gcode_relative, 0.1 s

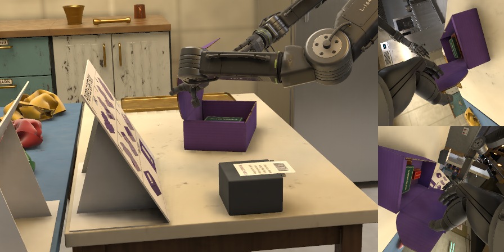R 531 -134 191, 85 34 -41, -37 93 0, 48, tips 12 9 104, 18 70 106, 3 69 105, -10 70 102, -23 71 91. L 604 188 174, 73 -49 -47, 56 83 0, 48, tips 13 -9 105, 18 -70 106, 3 -70 105, -10 -70 102, -23 -72 92. Base. Camera 215 1699 497, 23 -94 -26, -97 -23 -3

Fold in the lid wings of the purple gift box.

T1 G91 G1 X14.6 Y-7.5 Z-4.1 A-0.2 B0.6 C3.3 S47.9
T2 G91 G1 X0.0 Y0.0 Z0.0 A0.0 B0.0 C0.0 S48.6
